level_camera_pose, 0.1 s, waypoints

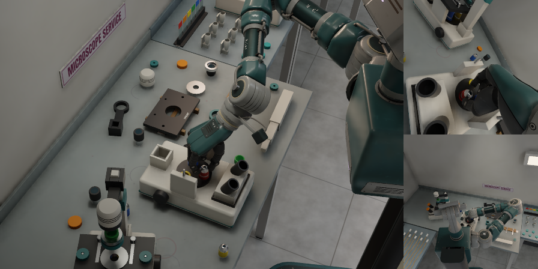R 59 1092 897, 0 100 -1, -93 -1 -37, 9, tips 16 30 124, 16 63 125, 6 45 69, -10 42 62, -22 40 56. Base. Camera 1186, 4 73 68, 100 -5 0
R515773474500600499407499463009t500500500i500500500m500500500r500500500l500500500 B500500500

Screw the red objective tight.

R515773474500600500407500464013t493498500i505503500m500500499 B500499500
